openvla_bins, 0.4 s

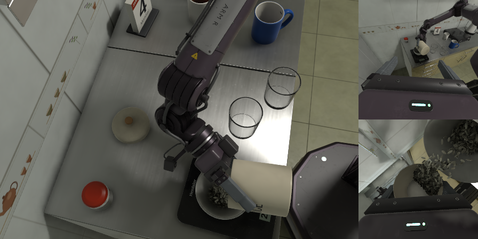R 137 142 658, 69 73 0, 24 -22 95, 96. L 391 257 297, -68 -32 66, 63 -72 30, 110. Camera 813, -7 -41 -91

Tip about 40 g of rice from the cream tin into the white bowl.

132 128 128 130 122 131 199 131 127 128 128 127 128 255
